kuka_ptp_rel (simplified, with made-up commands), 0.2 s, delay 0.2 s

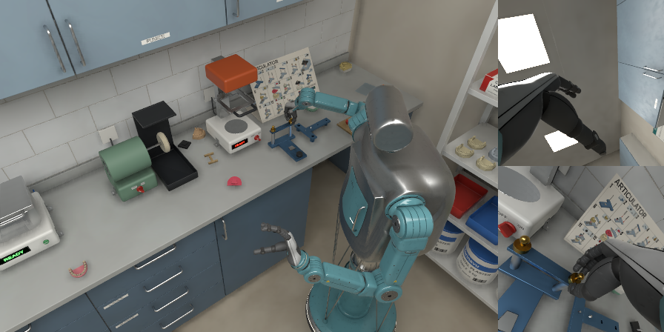R joints -39 50 56 118 34 -89 59, 252 -636 1023, 0 0 -100, 34 -94 0, 24, tips 15 27 124, 24 65 125, 6 66 126. L joints 4 7 -2 119 3 21 -2, 498 217 1237, 97 -6 22, 23 9 -97, 96, tips 15 12 123, 21 -106 124, 4 -106 125. Torso joints 386. Base. Camera 565 912 2232, -4 -72 -70, -100 9 -3

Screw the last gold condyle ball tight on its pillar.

R: PTP_REL {A1 -2.59, A2 0.81, A3 3.74, A4 -7.92, A5 19.34, A6 6.44, A7 -31.16}
R: GRIP(28.7)
R: SET_thumb({thumb_x -0.1, thumb_y -1.0, thumb_z 0.0})
